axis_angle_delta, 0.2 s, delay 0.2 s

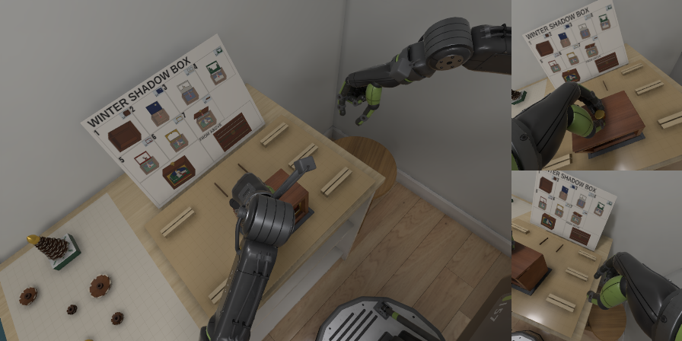R 477 -249 201, 0 33 -94, 100 1 0, 16, tips 15 25 124, 15 69 125, 6 43 74, -10 40 66, -21 40 59. L 486 11 149, 1 -32 -95, -100 -4 0, 13, tips 15 -29 124, 24 -57 125, 6 -57 124, -10 -43 56, -22 -42 51. Base. Camera 229 161 728, 48 -26 -84, -66 -74 -15

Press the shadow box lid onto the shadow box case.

right position: 0.1 0.0 0.0; rotation: 0.23 0.97 0.08 0.1; gripper: 1.6; thumb: 0.0 -0.1 0.1; index: 0.0 0.0 0.0; middle: 0.0 0.0 0.0; ring: 0.0 0.0 0.0; little: 0.0 0.0 0.0
left position: 0.0 0.0 -1.2; rotation: 0.65 0.76 0.05 0.7; gripper: 0.1; thumb: 0.2 -2.0 -0.6; index: -0.3 1.0 -0.4; middle: 0.0 0.7 -0.3; ring: 0.0 0.0 0.0; little: 0.0 0.0 0.0
base: 0.0 0.0 0.0
